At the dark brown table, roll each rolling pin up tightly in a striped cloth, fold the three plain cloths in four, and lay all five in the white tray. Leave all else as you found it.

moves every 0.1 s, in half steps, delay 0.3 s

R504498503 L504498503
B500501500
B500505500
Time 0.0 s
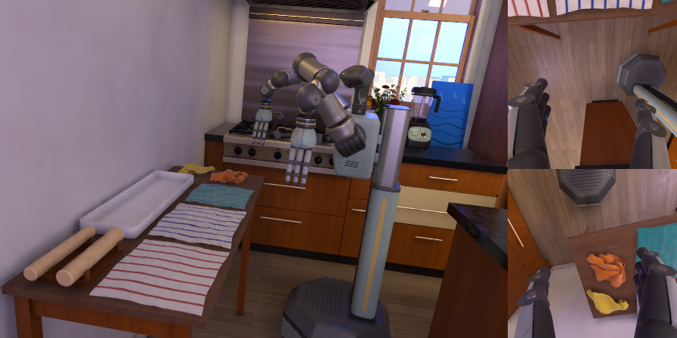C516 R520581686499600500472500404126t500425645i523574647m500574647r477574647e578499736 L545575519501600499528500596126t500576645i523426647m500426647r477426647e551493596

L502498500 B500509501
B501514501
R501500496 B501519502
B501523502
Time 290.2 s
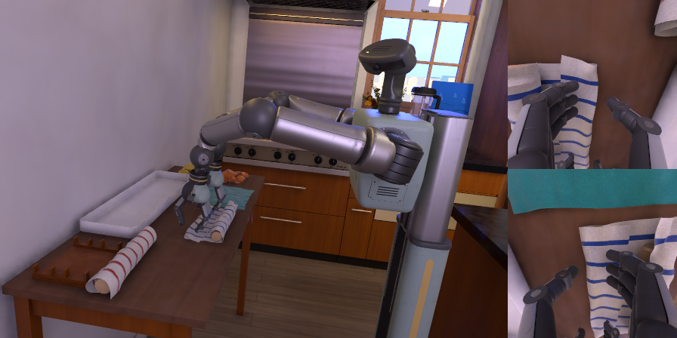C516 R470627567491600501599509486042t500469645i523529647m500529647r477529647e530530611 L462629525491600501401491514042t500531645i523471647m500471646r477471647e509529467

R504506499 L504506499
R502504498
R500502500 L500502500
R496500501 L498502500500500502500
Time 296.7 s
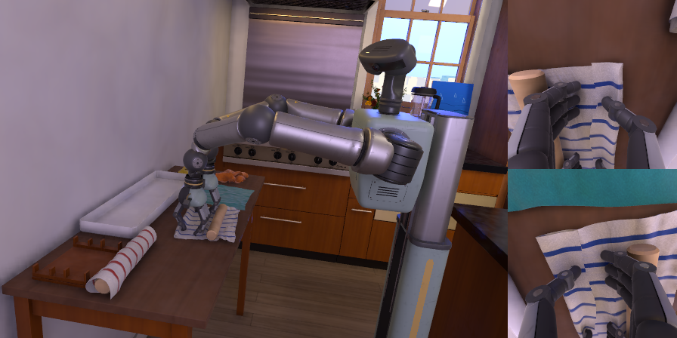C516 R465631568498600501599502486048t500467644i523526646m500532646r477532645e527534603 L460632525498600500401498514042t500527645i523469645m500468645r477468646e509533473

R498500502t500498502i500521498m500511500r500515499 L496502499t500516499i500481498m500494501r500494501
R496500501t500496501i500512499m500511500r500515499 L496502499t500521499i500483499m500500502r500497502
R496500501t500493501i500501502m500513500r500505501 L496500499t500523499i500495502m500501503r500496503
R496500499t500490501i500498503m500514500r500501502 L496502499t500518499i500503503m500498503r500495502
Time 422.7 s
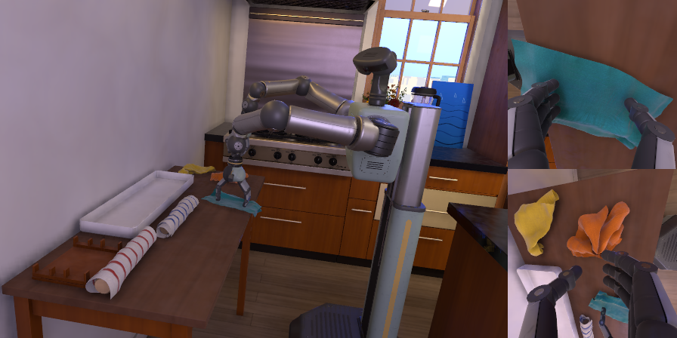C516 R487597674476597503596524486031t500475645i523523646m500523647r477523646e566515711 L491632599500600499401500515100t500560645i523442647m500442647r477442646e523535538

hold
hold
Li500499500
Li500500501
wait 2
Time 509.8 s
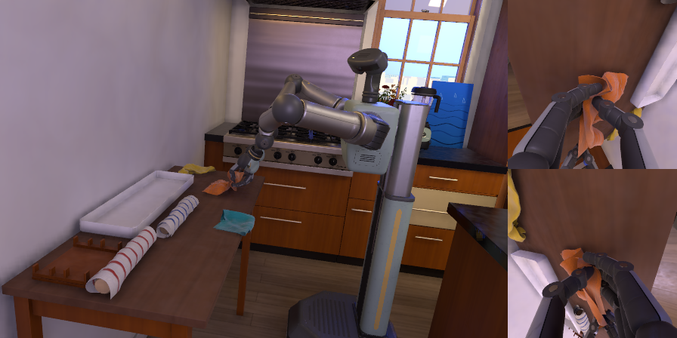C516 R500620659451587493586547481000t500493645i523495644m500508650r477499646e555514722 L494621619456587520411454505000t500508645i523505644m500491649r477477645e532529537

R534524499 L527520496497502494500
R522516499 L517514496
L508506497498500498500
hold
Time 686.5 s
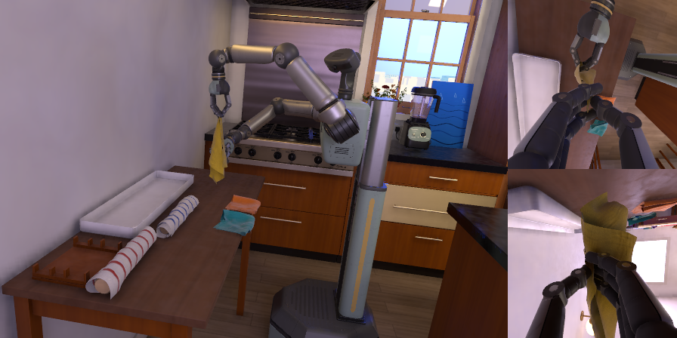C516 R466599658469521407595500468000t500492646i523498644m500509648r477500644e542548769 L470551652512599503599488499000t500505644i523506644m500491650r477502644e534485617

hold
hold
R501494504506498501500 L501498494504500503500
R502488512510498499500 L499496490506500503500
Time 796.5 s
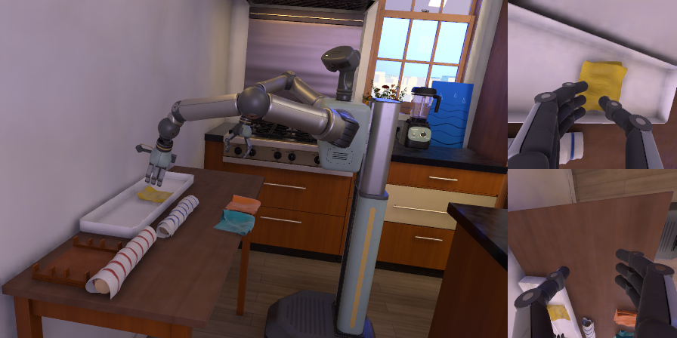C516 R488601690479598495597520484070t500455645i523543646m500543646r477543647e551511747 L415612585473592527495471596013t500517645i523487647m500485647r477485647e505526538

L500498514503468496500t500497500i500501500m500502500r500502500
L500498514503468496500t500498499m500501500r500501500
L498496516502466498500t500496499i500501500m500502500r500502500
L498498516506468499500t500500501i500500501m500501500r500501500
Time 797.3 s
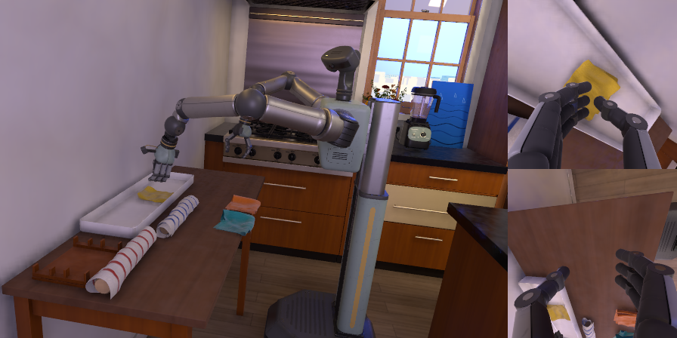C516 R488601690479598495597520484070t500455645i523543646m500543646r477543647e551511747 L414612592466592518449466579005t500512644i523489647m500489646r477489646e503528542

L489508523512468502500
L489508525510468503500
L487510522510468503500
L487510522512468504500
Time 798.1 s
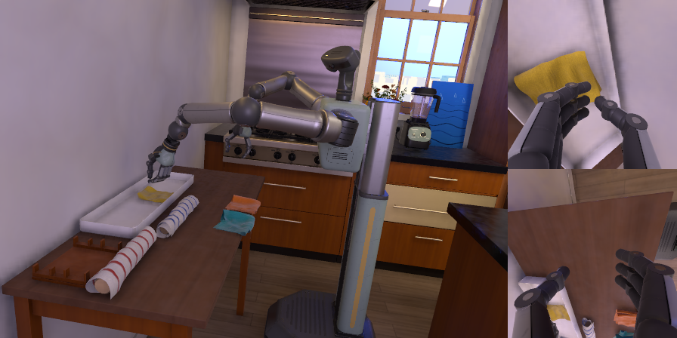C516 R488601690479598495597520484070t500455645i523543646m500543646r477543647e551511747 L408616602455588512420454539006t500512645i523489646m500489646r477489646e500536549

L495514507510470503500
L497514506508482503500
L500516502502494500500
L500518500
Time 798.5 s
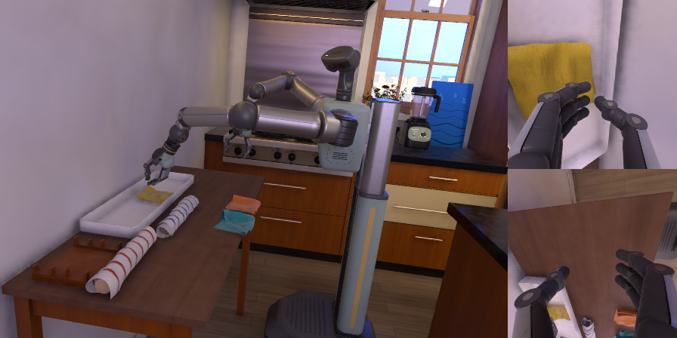C516 R488601690479598494597520484070t500455645i523543646m500543646r477543647e551511747 L405620604451587507415450515006t500512645i523489646m500489646r477489646e498540554

L500522500
L500522500
L500520500
L500514500
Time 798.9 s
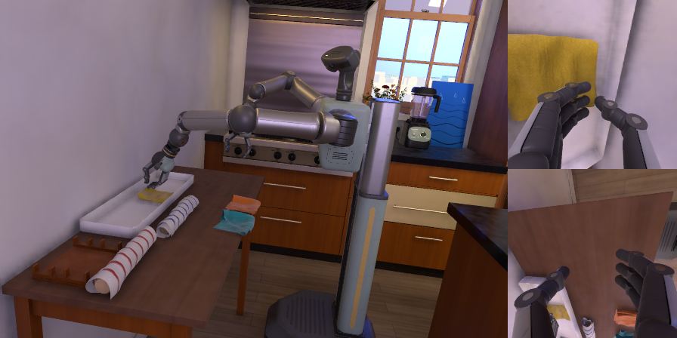C516 R488601690479598494597520484070t500455645i523543646m500543646r477543647e551511747 L405624605451587507414450512006t500512645i523489646m500489646r477489646e498542556

L500508500
L500502500
L498500500
L498498500
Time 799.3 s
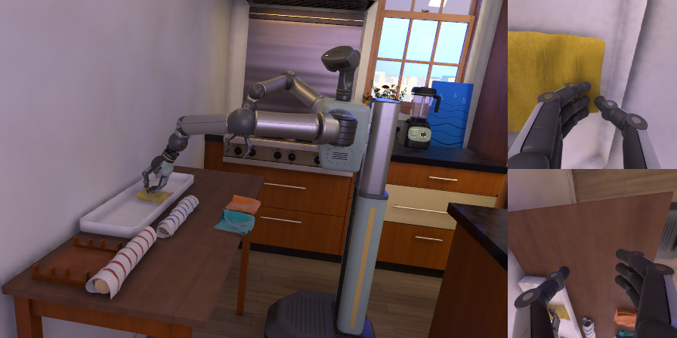C516 R488601690479598494597520484070t500455645i523543646m500543646r477543647e551511747 L404628605451587507414450512006t500512645i523489646m500489646r477489646e498545557

L498498500
L496498499
L496498501
L496498501
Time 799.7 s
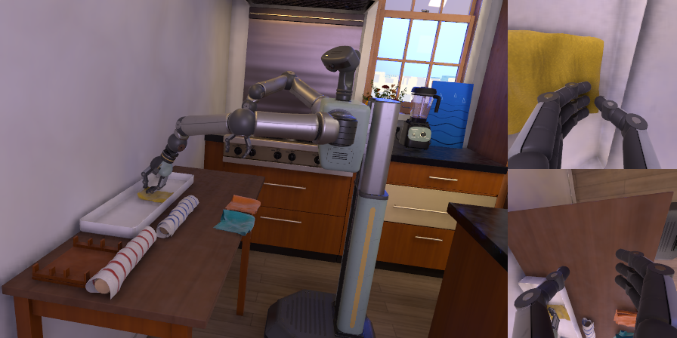C516 R488601690479598494597520484070t500455645i523543646m500543646r477543647e551511747 L403628605451587507414450512006t500512645i523489646m500489646r477489646e498545558

L494498499
L492498499
L492498501
L492498501
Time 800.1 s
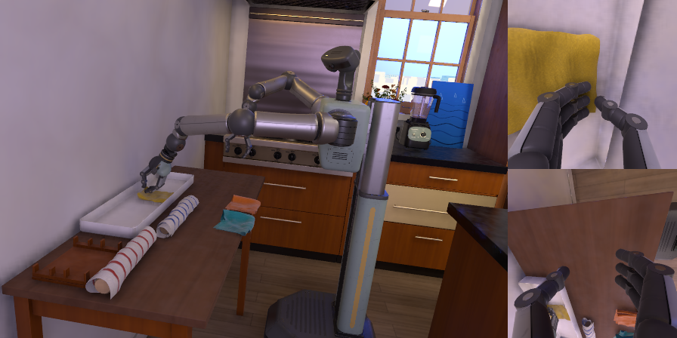C516 R488601690479598494597520484070t500455645i523543646m500543646r477543647e551511747 L401628606451587507414450512006t500512645i523489646m500489646r477489646e497545560

L492498501
L496498499
hold
hold
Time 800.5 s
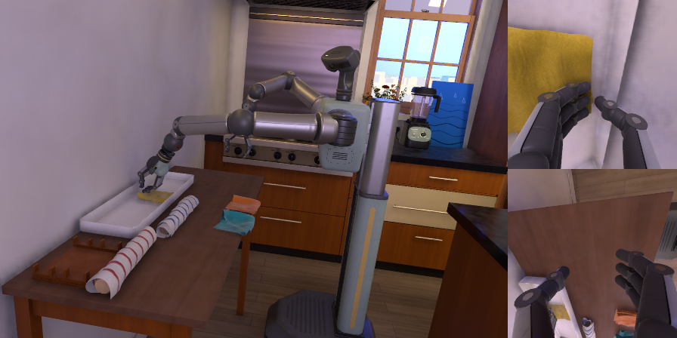C516 R488601690479598494597520484070t500455645i523543646m500543646r477543647e551511747 L399628606451587507414450512006t500512645i523489646m500489646r477489646e497546564

hold
hold
L502498498
hold
L502498498
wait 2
L504490499
L504484499
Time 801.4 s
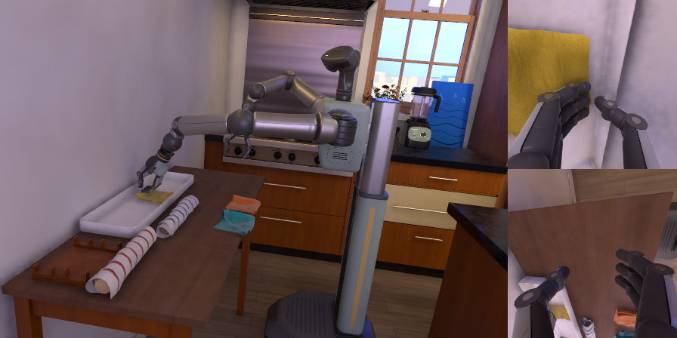C516 R488601690479598494597520484070t500455645i523543646m500543646r477543647e551511747 L398628606450587507414450512006t500512645i523489646m500489646r477489646e497546564

L506484497
L508490497
L510494497
L517496496
L523496497
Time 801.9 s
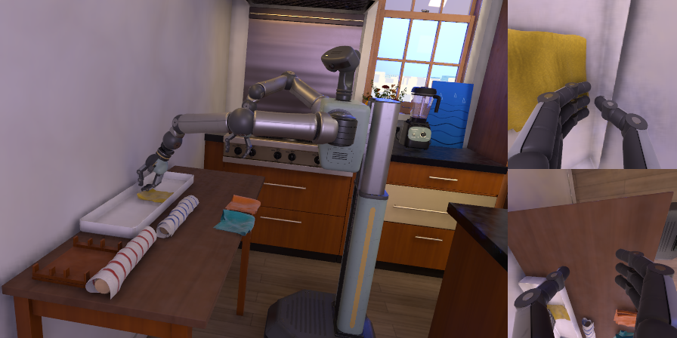C516 R488601690479598494597520484070t500455645i523543646m500543646r477543647e551511747 L399625606450587507414450512006t500512645i523489646m500489646r477489646e497545563

L525496495
L523498495
L521498497
L514502498
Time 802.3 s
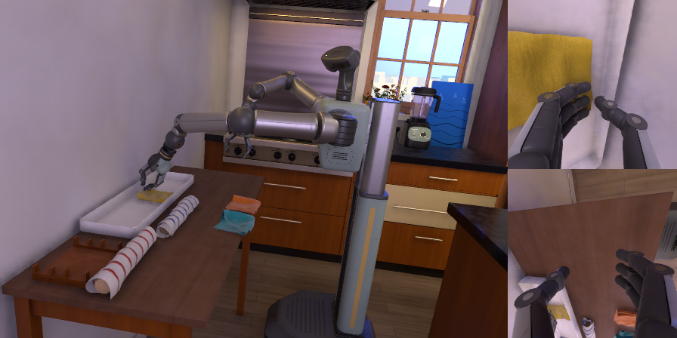C516 R488601690479598494597520484070t500455645i523543646m500543646r477543647e551511747 L402625605450587507414450512006t500512645i523489646m500489646r477489646e498544558

L510506499
L508512499
L506514499
L504512497
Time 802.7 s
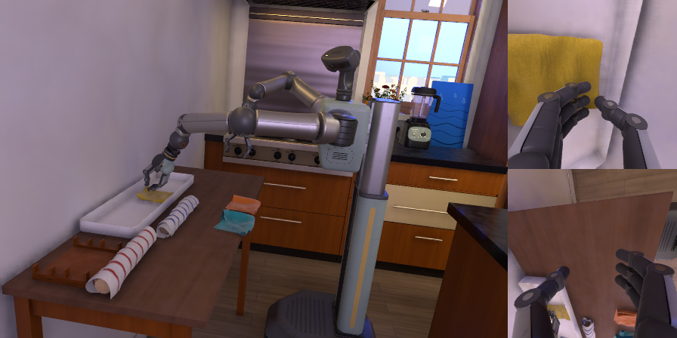C516 R488601690479598494597520484070t500455645i523543646m500543646r477543647e551511747 L405626605450587507414450512006t500512645i523489646m500489646r477489646e498544555

L504508499
L502504500
L500500500
L498498500
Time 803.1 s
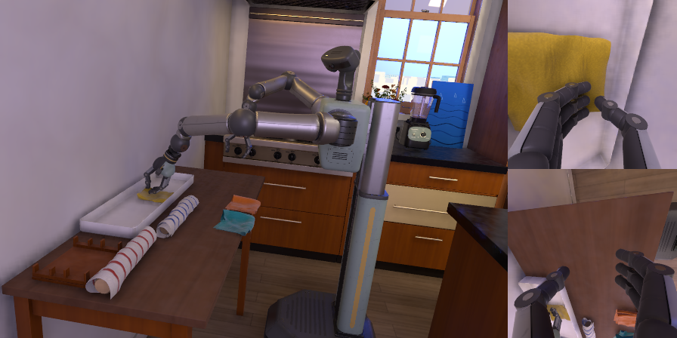C516 R488601690479598494597520484070t500455645i523543646m500543646r477543647e551511747 L406629605451587507414450512006t500512645i523489646m500489646r477489646e498545554

L496498499
L496498499
L494498501
L494498501
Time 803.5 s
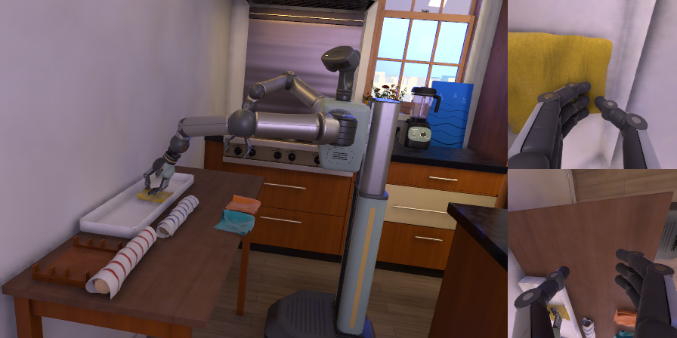C516 R488601690479598494597520484070t500455645i523543646m500543646r477543647e551511747 L406629605451587507414450512006t500512645i523489646m500489646r477489646e498545555

L494498499
L494498499
L492498501
L490498501
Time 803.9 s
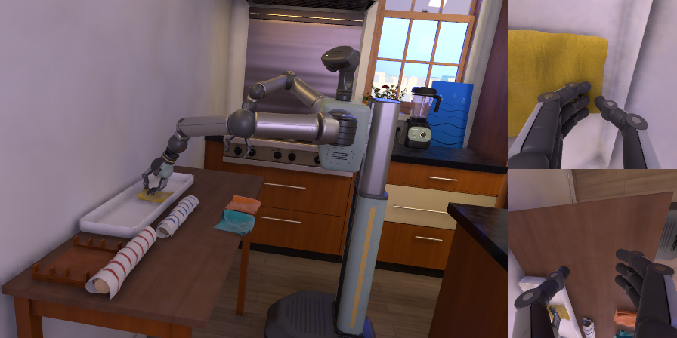C516 R488601690479598494597520484070t500455645i523543646m500543646r477543647e551511747 L404629605451587507414450512006t500512645i523489646m500489646r477489646e498546557

L490498501
L490498501
L490498503
hold
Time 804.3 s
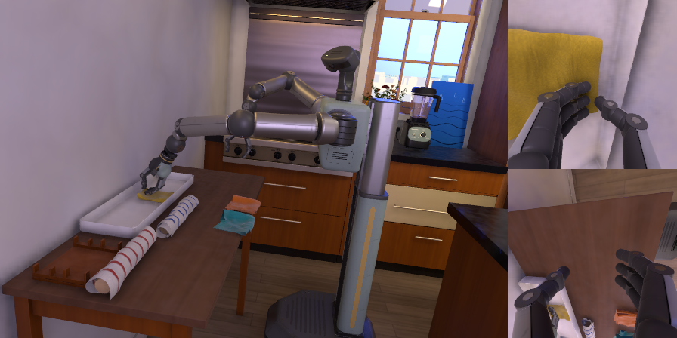C516 R488601690479598495597520484070t500455645i523543646m500543646r477543647e551511747 L401629605451587507414450512006t500512645i523489646m500489646r477489646e497547561

L500498498
hold
hold
L504490499
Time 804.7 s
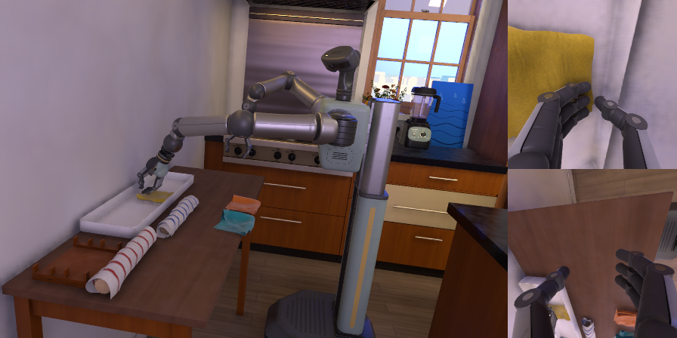C516 R488601690479598494597520484070t500455645i523543646m500543646r477543647e551511747 L399629606451587507414450512006t500512645i523489646m500489646r477489646e497547563

L504482499
L504482499
L504488499
L510494497
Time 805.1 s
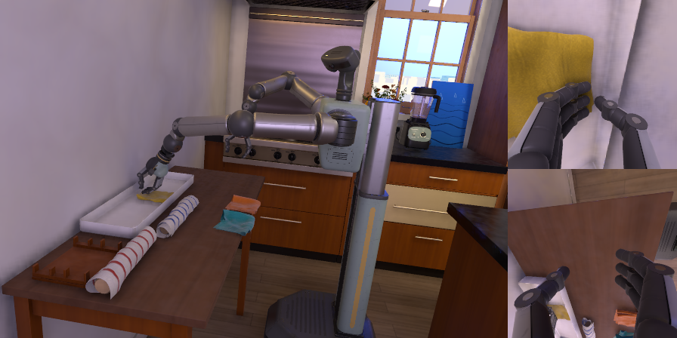C516 R488601690479598494597520484070t500455645i523543646m500543646r477543647e551511747 L399628606450587507414450512006t500512645i523489646m500489646r477489646e497546563

L519496496
L525496495
L525496497
L517500496
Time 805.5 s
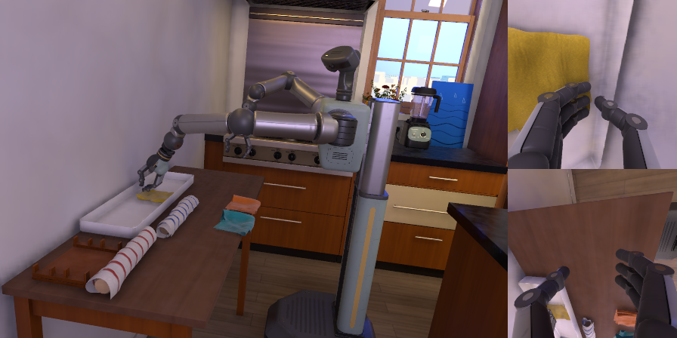C516 R488601690479598494597520484070t500455645i523543646m500543646r477543647e551511747 L400626606450587507414450512006t500512645i523489646m500489646r477489646e497545560

L508504497
L504508499
L504510499
L504512499
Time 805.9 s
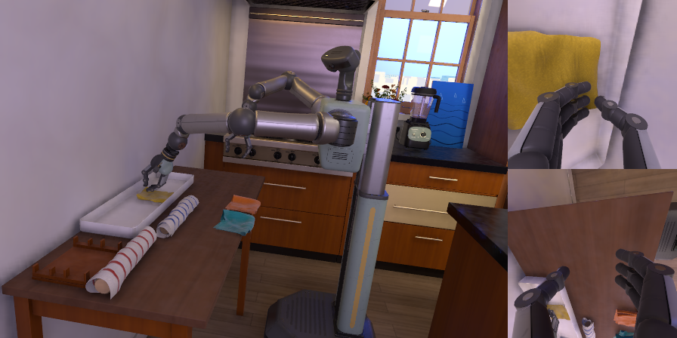C516 R488601690479598494597520484070t500455645i523543646m500543646r477543647e551511747 L404626605450587507414450512006t500512645i523489646m500489646r477489646e498544556

L504514499
hold
hold
L502498498
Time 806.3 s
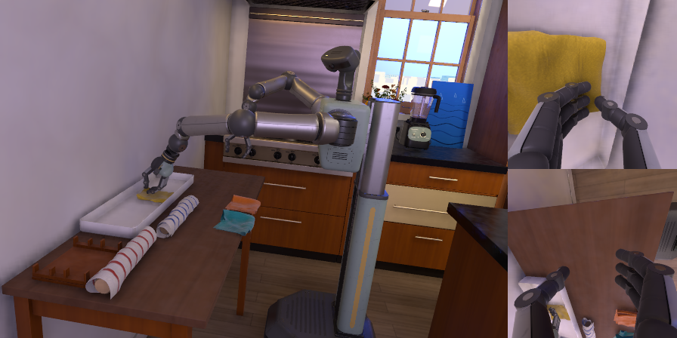C516 R488601690479598494597520484070t500455645i523543646m500543646r477543647e551511747 L404629605451587507414450512006t500512645i523489646m500489646r477489646e498546556

hold
hold
L498498500
L494498501
L494498501
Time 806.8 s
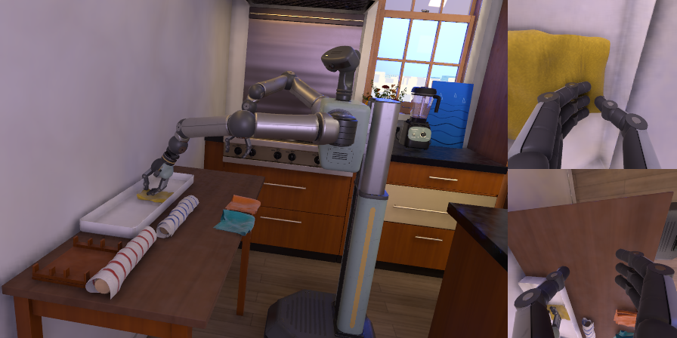C516 R488601690479598494597520484070t500455645i523543646m500543646r477543647e551511747 L404630605451587507414450512006t500512645i523489646m500489646r477489646e498546556

L494498501
L494498501
L492498501
L492498499
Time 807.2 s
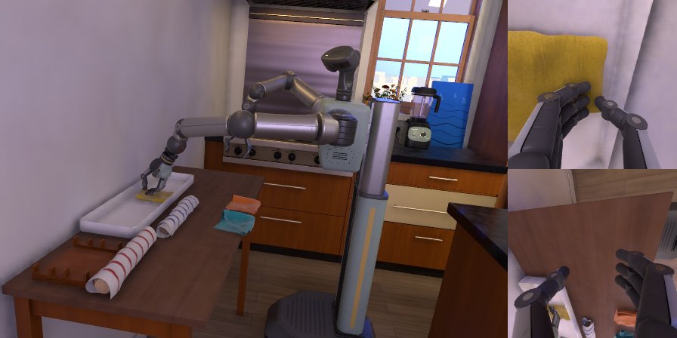C516 R488601690479598494597520484070t500455645i523543646m500543646r477543647e551511747 L402630605451587507414450512006t500512645i523489646m500489646r477489646e497547559

L494498499
L498498500
hold
hold
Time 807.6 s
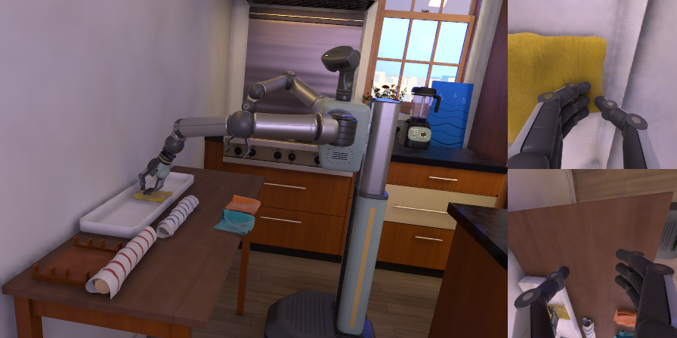C516 R488601690479598494597520484070t500455645i523543646m500543646r477543647e551511747 L400630605451587507414450512006t500512645i523489646m500489646r477489646e497547562

L504488499
L504480499
L504478499
L506480499500502500500
L508482499494514499500
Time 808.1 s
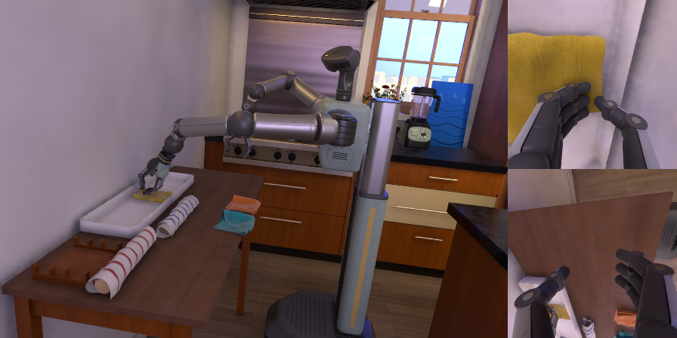C516 R488601690479598494597520484070t500455645i523543646m500543646r477543647e551511747 L400629606450587507414450512006t500512645i523489646m500489646r477489646e497546561

L510486499486526496500
L514488498484530496500
L520488501484530498500
L524490499484530496500
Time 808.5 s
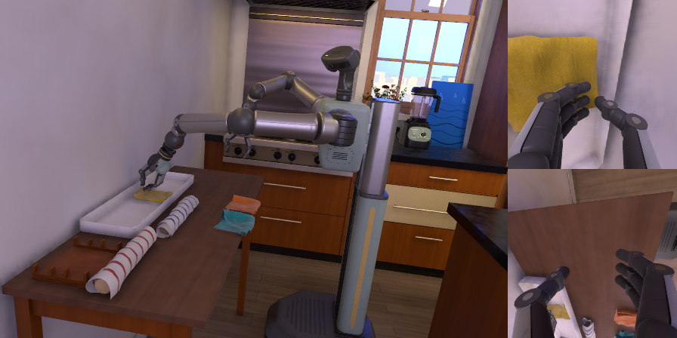C516 R488601690479598494597520484070t500455645i523543646m500543646r477543647e551511747 L401625605452587507415451520006t500512645i523489646m500489646r477489646e497543561

L526488499484530496500e501476504
L526488499484530496500
L528490502484532496500
L526494501484532496500
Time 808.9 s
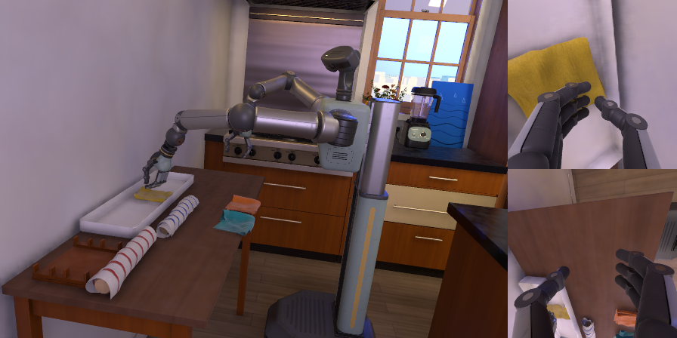C516 R488601690479598494597520484070t500455645i523543646m500543646r477543647e551511747 L405623605456589507421457544006t500512645i523489646m500489646r477489646e498539560

L524494501484530498500
L524496501484530496500
L522496503484530496500
L518498504486530496500
